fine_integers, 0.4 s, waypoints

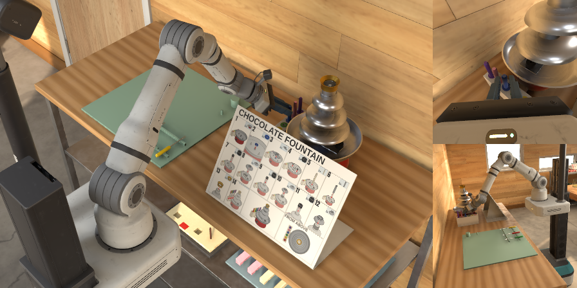R 741 14 127, 60 -56 -57, -68 -73 0, 19. Base. Camera -453 -906 1384, 50 53 -68, 71 -71 -3
74088,1385,12677,23404,-9277,12310,1853,0,0,0

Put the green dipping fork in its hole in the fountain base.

71707,3855,14523,23881,-7733,11869,1853,-3,8,7
